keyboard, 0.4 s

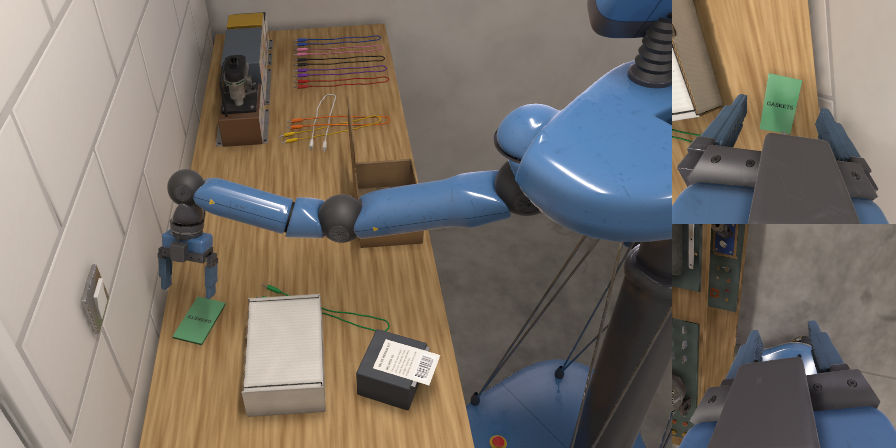R 472 1264 1495, -14 94 31, 91 0 41, 62. L -367 1074 1017, -11 93 -34, -96 0 29, 94. Base. Camera 2056, -3 67 74, 100 5 0

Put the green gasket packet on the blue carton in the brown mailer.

R> d1 f33 L> f33
